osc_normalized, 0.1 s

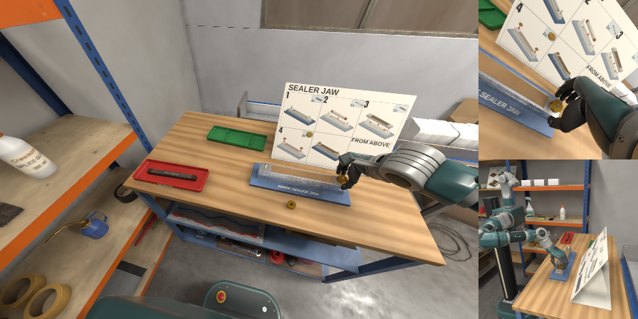R 497 -256 81, 0 1 -100, 100 -2 0, 45, tips 15 16 124, 21 77 125, 4 76 125, -13 77 122, -27 79 109. Base. Camera 129 12 520, 65 14 -75, 21 -98 0

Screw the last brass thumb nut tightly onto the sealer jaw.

[-0.017, 0.017, 0.061, 0.000, 0.000, 0.070, 0.07, 0.000, 0.000, 0.000, 0.000, 0.000, 0.000, 0.000, 0.000, 0.000, 0.000, 0.000, 0.000, 0.000, 0.000, 0.000, 0.000, 0.000, 0.000]
